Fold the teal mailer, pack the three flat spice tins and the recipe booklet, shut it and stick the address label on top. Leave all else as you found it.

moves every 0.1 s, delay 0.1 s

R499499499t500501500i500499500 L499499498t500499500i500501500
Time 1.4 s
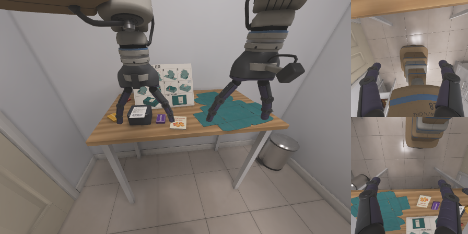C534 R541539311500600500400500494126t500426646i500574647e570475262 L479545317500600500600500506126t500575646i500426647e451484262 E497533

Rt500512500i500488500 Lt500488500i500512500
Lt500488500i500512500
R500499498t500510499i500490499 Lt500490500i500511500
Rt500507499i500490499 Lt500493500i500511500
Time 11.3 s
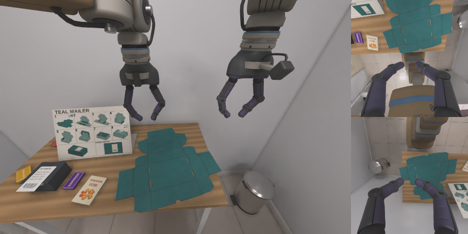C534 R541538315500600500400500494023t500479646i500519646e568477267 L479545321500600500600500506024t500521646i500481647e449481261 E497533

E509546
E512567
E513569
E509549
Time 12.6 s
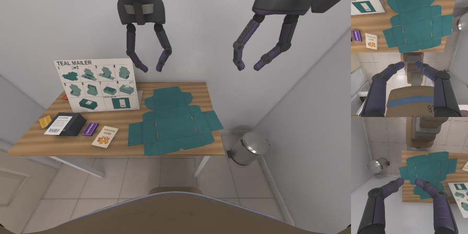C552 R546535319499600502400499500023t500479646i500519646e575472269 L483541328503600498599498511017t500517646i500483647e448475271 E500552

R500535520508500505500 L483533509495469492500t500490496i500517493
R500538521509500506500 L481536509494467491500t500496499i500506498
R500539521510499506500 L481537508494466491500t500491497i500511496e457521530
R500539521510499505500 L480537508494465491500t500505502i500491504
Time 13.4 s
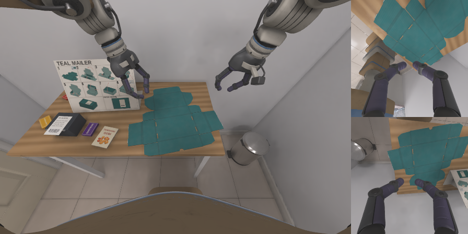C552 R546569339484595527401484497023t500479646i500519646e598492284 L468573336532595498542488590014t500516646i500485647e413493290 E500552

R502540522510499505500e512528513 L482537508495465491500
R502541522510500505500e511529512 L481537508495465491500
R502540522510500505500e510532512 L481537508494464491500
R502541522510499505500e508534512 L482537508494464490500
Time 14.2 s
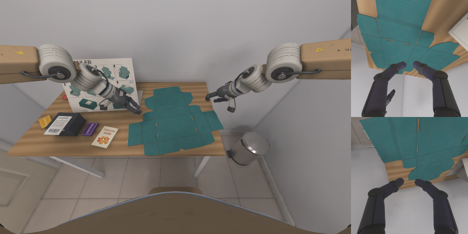C552 R547603359470581550405470491023t500479646i500519646e606519293 L454606345546585525443507582014t500516646i500485646e388522289 E500552

R503541522510499505500 L483537508494464491500e490530497
R501540522510499505500e500548504 L484536508494465491500e497518501
R502541522510499505500e498553501 L484536508494466491500e498530499
R503535519508500504500 L486530507496471493500
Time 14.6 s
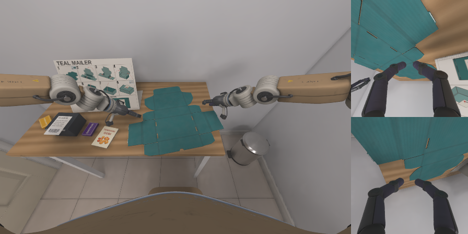C552 R547621369464572559407465486023t500479646i500519646e606538294 L447622349540583539412523542014t500516646i500485646e385533288 E500552

R502526514507500503500 L488524504497477494500
R501513507505499502500 L494512502498487497500
R500504501 L498503500499495499500
hold
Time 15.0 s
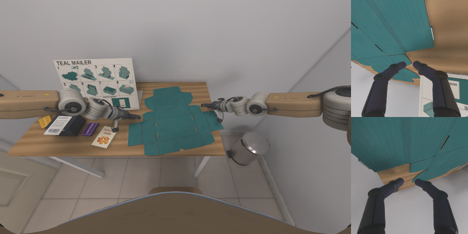C552 R548628373461567563409463483023t500479646i500519646e605546294 L443629351535582545407529521014t500516646i500485646e384540287 E500552

R500499499
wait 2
L501498499
R501498500 L502498499
hold
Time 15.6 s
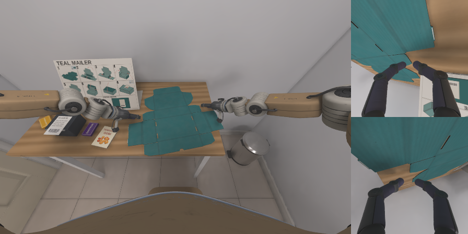C552 R548628374461567563409463483023t500479646i500519646e605547294 L444629351535582545407529521014t500516646i500485646e384540288 E500552

hold
L500498499
hold
R500502499 L500502500
R500509500 L501509502
R500513502 L501513502
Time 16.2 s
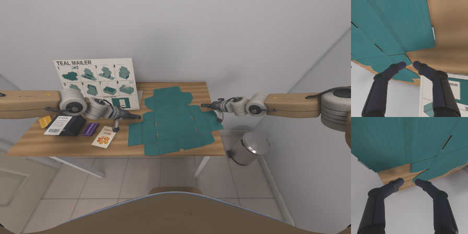C552 R548630374461567563409463483023t500479646i500519646e604548294 L444630352535582545407529522014t500516646i500485646e385541288 E500552

R501514502 L500515502
R501511500500501500500 L500511501
R500507498 L500507498
R501502497 L501502496
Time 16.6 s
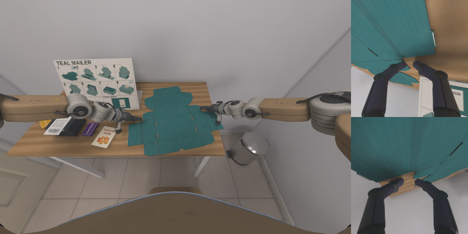C552 R548635375461567564409463483023t500480645i500519646e601552294 L444636352536582545407529522014t500516646i500485646e387544289 E500552

R501501493 L501500494
R502501488500501500500t500499501 L502500492500501500500
R504501481500503500500 L502500492500503500500
R505501474499504500500 L502500491500505500500
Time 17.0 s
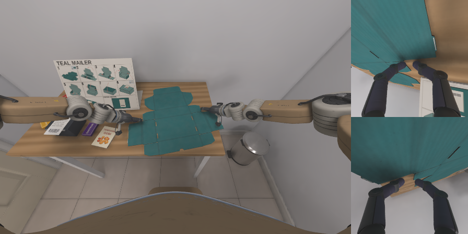C552 R549635371463566565408463485021t500481645i500519646e604552293 L445636350536582544407528523013t500515646i500485646e386545288 E500552

R505501468499506500500e514497493 L502500490500506500500
R505501465499507500500t500497501 L502500490500507500500t500502500
R506501464499507500500 L502500490500507500500t500502501
R506501464499506500500t500496502 L503500490499507500500
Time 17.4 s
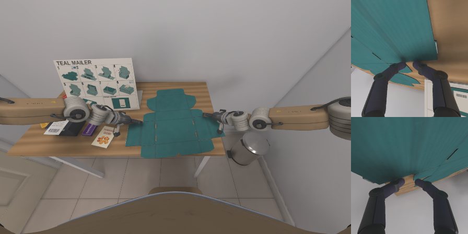C552 R551635358469567568407463494021t500481645i500519646e611551289 L445636347540582541410528532014t500515646i500485646e384544287 E500552

R506501463500506500500 L503500489499507500500
R505501468500506500500e513510486 L502500490499506500500
R504501476499505500500t500495501 L502500492500505500500
R503501485
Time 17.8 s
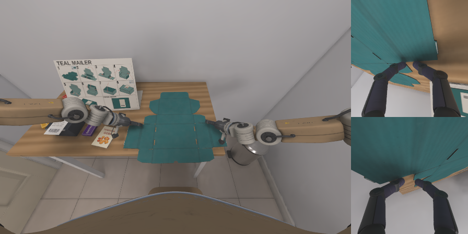C552 R553635346475567570407463501022t500481646i500519646e617554284 L446636344544582538413528540014t500516646i500485646e383544287 E500552

R501500492 L500499497
R501496497t500495501 L500495499
R501489500 L500488501e502492503
R498485501 L502484499497498498500e500490502
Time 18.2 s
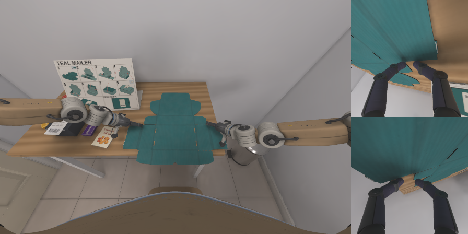C552 R553633345475567570407463502026t500477647i500519646e618553283 L447634344544582537413528540015t500517647i500485646e383542287 E500552

R492487499498499501500t500502499 L505488491493495494500t500500499e498494499
R486488496495497501500t500503499 L509490483488490488500t500499499
R480485495493496502500t500503499 L512487476483486483500
R476485493492496502500 L513488471479484480500
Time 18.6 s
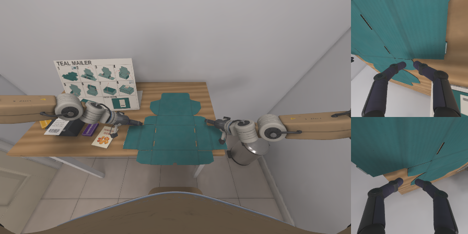C552 R547629344471570565408461501024t500479646i500519646e616549285 L450629338552580530415547522014t500516646i500485646e380541284 E500552

R475485493491496502500 L514488470478483479500
R475487493491495502500 L515491470478483479500
R474488494491495502500 L515494470478483479500
R474491493491495502500e480488515 L515497470478483479500
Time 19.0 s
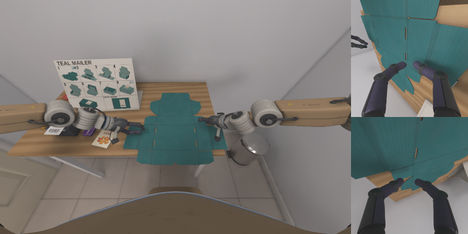C552 R536623341465577554409459500024t500479646i500519646e611544291 L457625325568570521432571482014t500516646i500485646e375546277 E500552

R473495492490495502500 L515500469478483479500
R473497492490495503500 L515503469478482479500
R473499493491495503500 L515505470479483479500e495520484
R473500493490495502500 L516506468478482479500
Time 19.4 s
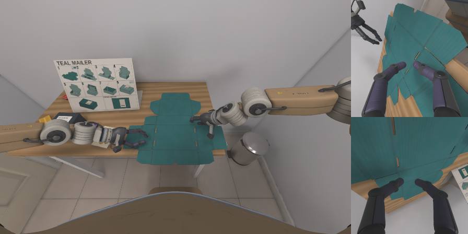C552 R525622338459582539411455500024t500479646i500519646e603541296 L464626313582553520465575444014t500516646i500485646e371554269 E500552

R473501493490495502500 L516506469479483480500
R473501493491495503500 L516506469479483479500
R473502492491495503500 L516507468479482479500
R473502493491494503500 L516507468478482479500
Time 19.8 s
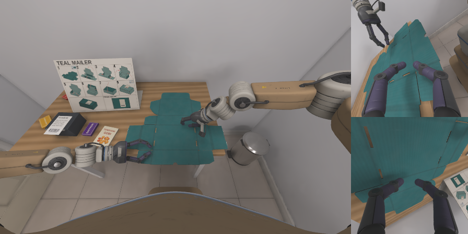C552 R513623335453585525412452500024t500479646i500519646e593542300 L470629300589535528503557418014t500516646i500485646e371564261 E500552

R473502492491494503500e474501507 L516507468478482479500
R473502492490495503500 L517507468479482479500
R473502493491495502500 L517506468479482480500
R476502493492495502500 L516505470480484481500
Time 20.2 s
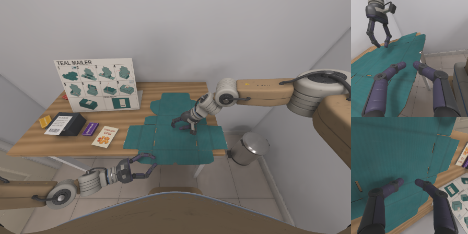C552 R501625332449586509414449500024t500479646i500519646e582543303 L477632288588520543539522411014t500516646i500485646e376578251 E500552

R480501494493496502500 L514504475484487484500
R487500496495498502500 L510503484490491490500e513517487
L505501492
R500499499 L502499497499499499500
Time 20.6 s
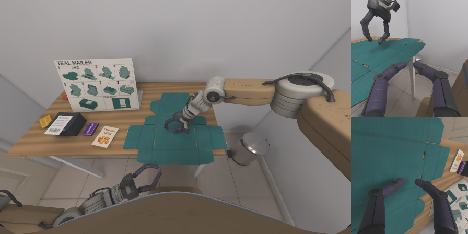C552 R494626331447585500415447500024t500479646i500519646e575545303 L481633281584514552553500415014t500516646i500485646e381586245 E500552

hold
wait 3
R502499499
hold
R502499498
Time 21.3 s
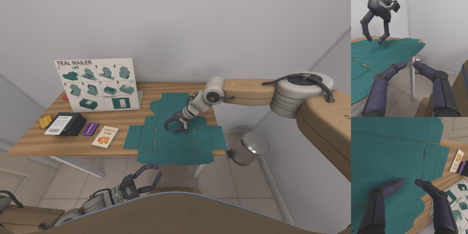C552 R494626331447585500415447500024t500479646i500519646e576545303 L481633281584514552552500415014t500516646i500485646e381586245 E500552

hold
hold
R500504498 L500517498502500498500
R500511498 L499534497503500496500
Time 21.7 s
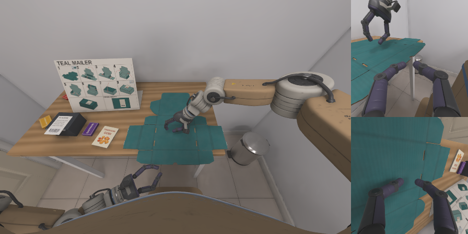C552 R495626330447585500415447500024t500479646i500519646e576545303 L481634281584513552552500415014t500516646i500485646e382587244 E500552

R500516497 L502534499502500496500
R500516497 L507526505
R502515497 L514515522
R504511499 L518503535
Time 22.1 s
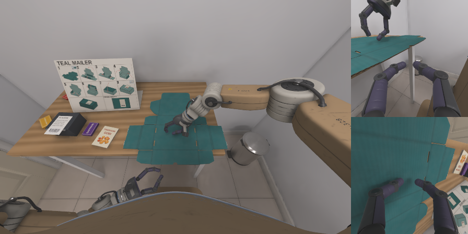C552 R494633330447585500415447500024t500479646i500519646e574550303 L482647282585508552552499415014t500516646i500485646e392595243 E500552

R504510499 L515493530e507500521
R503510499t500496502 L509486516e497494517
R501508499t500492504 L502481504498500504500
Rt500487506 L500477498496500508500
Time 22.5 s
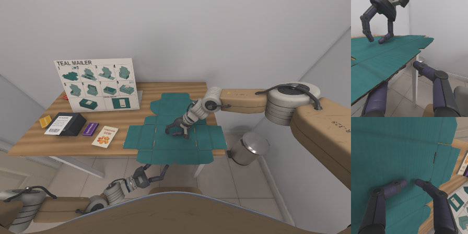C552 R495636330447585500415447500013t500489641i500519646e574551302 L487644293585509552552500415014t500516646i500485646e391593250 E500552

Rt500484507 L500472501493501512500
Rt500481507 L501468506491502515500
R500505498t500478508 L502468513490502517500
Rt500475509 L503470519490502518500
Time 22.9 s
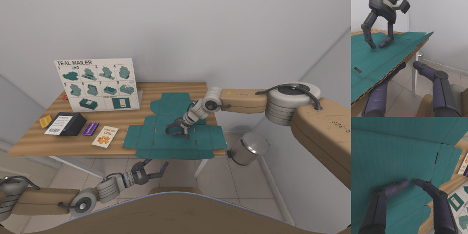C552 R495636330447585501415447500012t500491641i500519646e574551303 L487634294582530549551499414014t500516646i500485646e382583257 E500552

Rt500474508 L503475526491502518500
Rt500473507 L502481530492502517500e503468545
Rt500472507 L502487535492501516500i500497501e511466550
Rt500470507 L502494536491501516500i500495502
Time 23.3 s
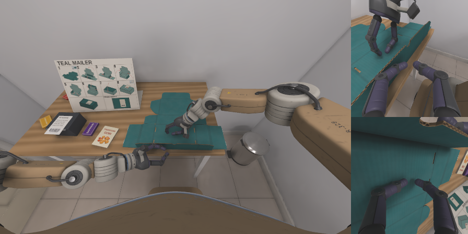C552 R495635331446584501416446500015t500488643i500519646e575551303 L488626305573554542550500413010t500516646i500489645e383571274 E500552

Rt500469507 L501500531492500514500i500493502
Rt500468506 L500503525494500511500i500493502
Rt500467506 L500503515496500507500i500492502
Rt500467506
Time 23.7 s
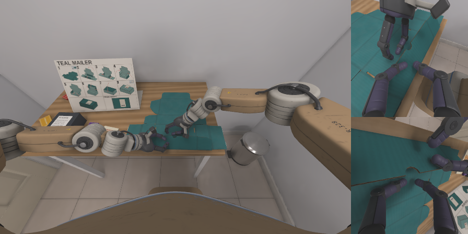C552 R494635330446584501416446500017t500486644i500519646e574551302 L488627315563569535549500413011t500516646i500488645e389562285 E500552

Rt500467506 Li500491503
Rt500466506 Li500490503
Rt500466505 Li500489503
hold
Rt500465505 Li500488503
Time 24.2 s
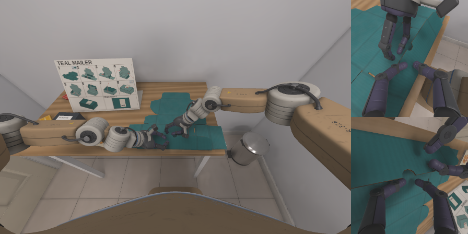C552 R494635331446584501416446500019t500484644i500519646e574551303 L488627316562571535549500413011t500516646i500488645e390562286 E500552

Li500488503
L500499503501500501500t500505500i500482503
L499490506505505505500i500481503
Rt500465505 L499478509509512511500i500481503
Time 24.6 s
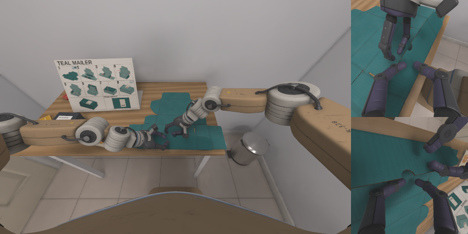C552 R494634331446584501416446500019t500484644i500519646e575551303 L487625317561571535546504411021t500520646i500482646e390560287 E500552

L498465512513518516500i500484502
L496459514516522520500i500499500e515450524
L488469517518524523500i500509499
R506509497t500465505 L480482519519526524500t500499500i500511498
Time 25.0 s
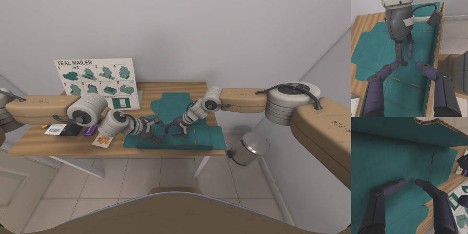C552 R494635330446584501416446500019t500484644i500519646e574551302 L484612322551578535513534407032t500521646i500472648e395543295 E500552

R507503497 L473496521519526524500
R507496498 L468504523519525524500
R509487499500500498500t500467504 L466508524519526524500
R513480501501501498500t500473502 L467509523519526523500i500501500
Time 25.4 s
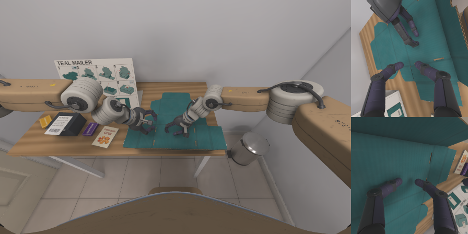C552 R495631330447585501415447500035t500468648i500519646e576549302 L471612332538583541464554424024t500520646i500479646e393537294 E500552

R524479505506501498500t500484501 L467511522520526524500e490497495
R534480508510502498500t500507500e534482497 L467513521521526524500
R544484509513502497500t500524499e539483494 L470517521520526524500
R546488509515502496500t500524497e539488491 L472521519519526523500
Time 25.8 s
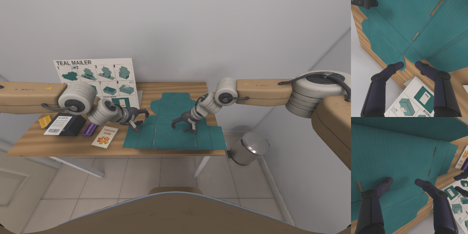C552 R508624333450586513413450496040t500463649i500519646e589542301 L456619342527581552423551461024t500520646i500480646e388538291 E500552

R548491510515502496500t500516497e541491487 L475523518519524522500
R547491510514503496500e538494485 L479521515516520518500
R548492511515503496500e538497482 L487513509510513511500
R546497510515502496500t500501500e534500481 L496504502504505504500
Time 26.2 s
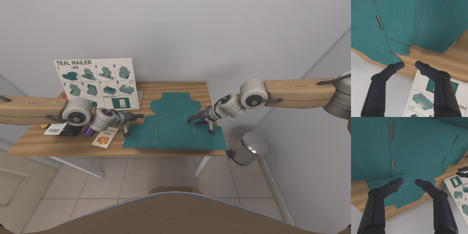C552 R529620339456583534410457489024t500479646i500519646e606539294 L447627349524575562406534496024t500520646i500480646e385542288 E500552

R546504510514502496500e533505479
R546510510514503497500e528511478
R542516509513503497500
R533519508511502498500 L501500499
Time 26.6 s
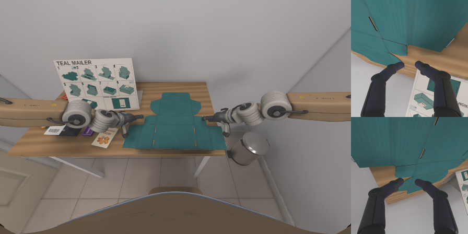C552 R547624344462577551408464484024t500479646i500519646e618542285 L447627349524575562406533497024t500520646i500480646e385543288 E500552

R519520506507501499500 L501507501
R507519505 L500515503
R500517504 L500517503
R499514502 L499515502
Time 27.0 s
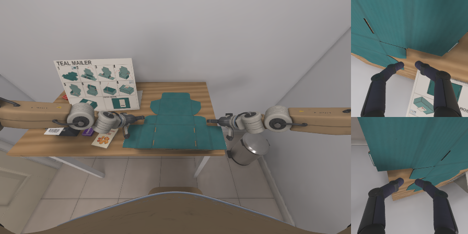C552 R553633347463574556407466483024t500479646i500519646e619549283 L447633350524575562406533497024t500520646i500480646e387546289 E500552

R499509499 L500510500
R499505497 L500504498
R499503494 L500501495
R499502491 L499501491
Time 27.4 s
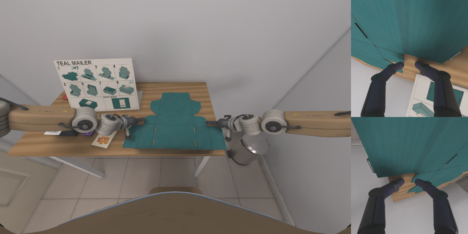C552 R552635347463574557407466483022t500481645i500519646e619550283 L447635350524574562406533497023t500519645i500480646e387549289 E500552

R500502485 L500500485t500501501
R500502480 L501500479t500502501
R501502474499499500500t500497501e507499494 L501500473500499500500t500503501e494501495
R502501471t500496502 L501500469e494503494
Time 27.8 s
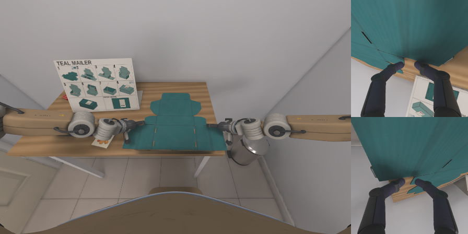C552 R553635340463574557407467482020t500482645i500519646e622550280 L448635343524574563406533496022t500519646i500480646e385549287 E500552

R502501469499499500500t500495502 L502500468e493504493
R501502470 L501500468499499500500t500503501e493505492
R501502476499499500500t500495501 L501500474t500503501
R501502483 L501500482t500504501
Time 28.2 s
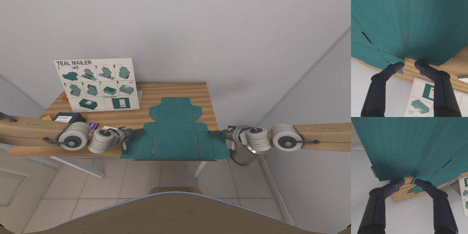C552 R553635330462574556408467481021t500481646i500519646e625551276 L448635331523575563406533495023t500520646i500480646e382551284 E500552

R501502490t500494502 L500501490
Rt500494502
L499501498500500500500
hold
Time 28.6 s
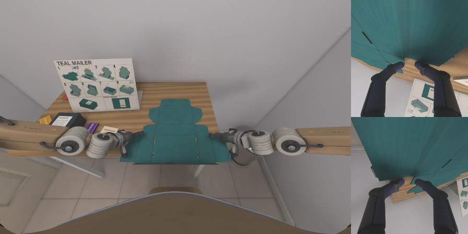C552 R553635328462574556408467481022t500481646i500519646e626551275 L448635329523574563406533495023t500519646i500480646e381552283 E500552

Rt500494502
R501501497t500487501i500507500 L500500498
R501496497t500476500i500515500 L500495498t500505502
R502488499t500474500 L501489498
R503478503t500478499i500509500 L505481496498501499500t500502500
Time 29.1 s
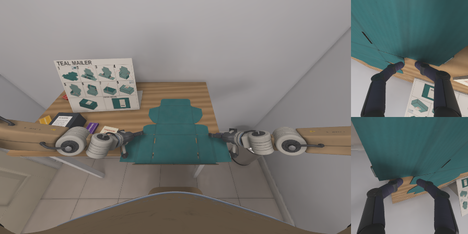C552 R553634328462574555408467481045t500467646i500529646e627550275 L448634329523575563406533495026t500523647i500480646e381550283 E500552

R503470507499500502500t500495500 L511477491495503497500t500498499
R504468515497501509500t500507500 L520481482490506496500t500497499
R506469524496502516500t500511501 L528486475485509495500
R507473530495502521500 L532490471483510494500
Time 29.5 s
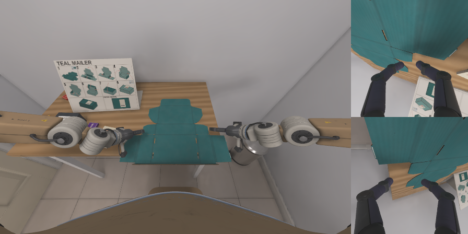C552 R555623333457572554411459483058t500459646i500534646e630543272 L455627324530579553407537497025t500522646i500480646e382543286 E500552

R507478533494502524500t500504500 L533492469482510494500t500499500
R504486535493502525500 L533497468482510494500
R499495536494502525500 L532503467483510494500e518499513
R494507538494503524500 L532509465483510493500e518507511
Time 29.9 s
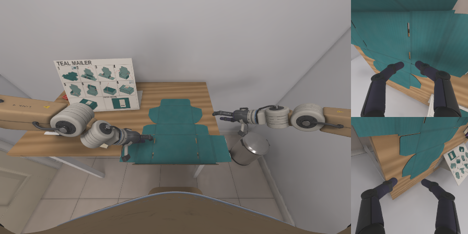C552 R556615347436558550430430491053t500465646i500534646e629546273 L469625310543586527410545500024t500521646i500480646e389540292 E500552

R490517538495503522500 L530513465484509494500e517512510
R489520531496502518500 L525513471487507495500e514515507
R490518523497502514500 L519511476490506496500e512513505
R494510511 L510509485495504497500e507510502
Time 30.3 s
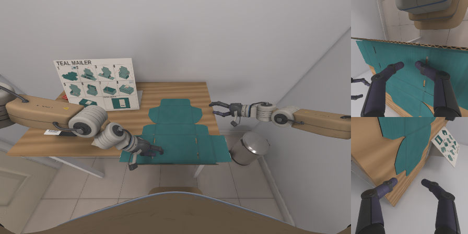C552 R553621362422541548453412499053t500465646i500534646e616560281 L481630297551586504414551500024t500520646i500480646e395546294 E500552

R497503502500501502500 L503507492
L499505496
R499498499 L498504499
L498503500
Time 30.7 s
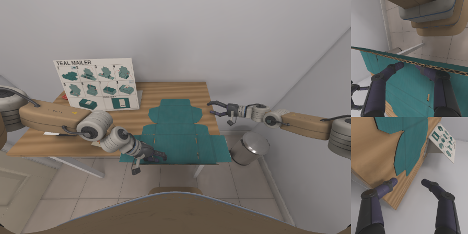C552 R552623364421538548457410500053t500465646i500534646e615562282 L482633294553585500415553501023t500520646i500480646e396548294 E500552

L498503500
L498503500
L498503500t500503501
Lt500504501
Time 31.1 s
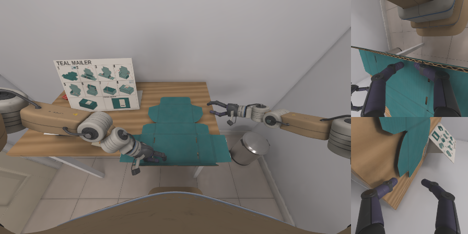C552 R552623364421538548457410500053t500465646i500534646e614562282 L482635294553585500415553501021t500518645i500480646e395549294 E500552

Lt500505501
L498501499
Lt500506501
Lt500506502
